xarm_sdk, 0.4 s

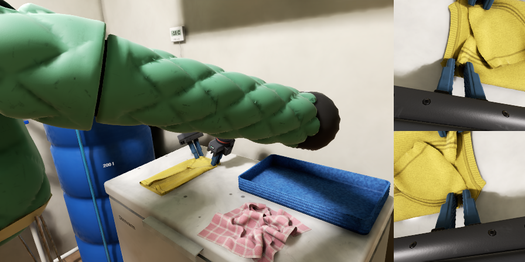R 829 69 18, 2 44 -90, 100 -4 0, 13. L 844 180 19, -1 -44 -90, -100 4 0, 17. Base. Camera 54 -635 504, 66 68 -31, 69 -72 -10
right.set_servo_cartesian([829.1, 68.8, 18.4, 179.7, -26.0, 87.7])
right.set_gripper_position(98)
left.set_servo_cartesian([843.5, 180.0, 18.7, -179.7, -26.4, -92.4])
left.set_gripper_position(128)
base.move(0.0, 0.0, 0.0)

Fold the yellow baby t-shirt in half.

right.set_servo_cartesian([825.0, 69.0, 15.3, 179.8, -26.0, 87.7])
right.set_gripper_position(65)
left.set_servo_cartesian([839.3, 179.5, 15.0, -179.7, -26.3, -92.4])
left.set_gripper_position(77)
